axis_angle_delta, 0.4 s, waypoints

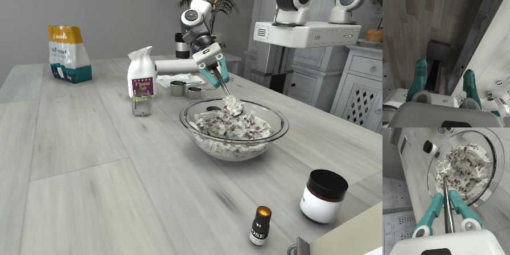R 326 -677 150, 80 3 -60, -34 -81 -48, 10. L 462 -38 324, 0 0 -100, 0 -100 0, 72. Camera 819 -1018 319, -78 42 -46, 46 89 3

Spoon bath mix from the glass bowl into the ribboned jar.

right position: 0.1 -0.2 0.0; rotation: 0.93 -0.19 -0.32 13.1; gripper: 0.0
left position: 0.0 0.0 0.0; rotation: -0.71 -0.71 0.02 0.1
